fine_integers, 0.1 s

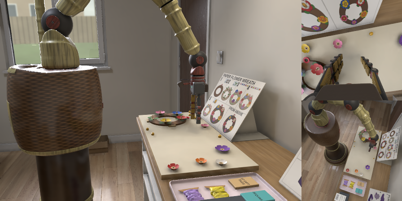R 618 -206 91, 1 0 -100, -38 -92 -1, 64. Base. Camera -34 -1180 445, 38 90 -22, 92 -39 -2
61829,-20626,9094,-30771,6075,-70,6424,0,0,0

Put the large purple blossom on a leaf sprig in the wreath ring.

61176,-26096,9187,-30673,6895,-102,6426,-9,-23,-1
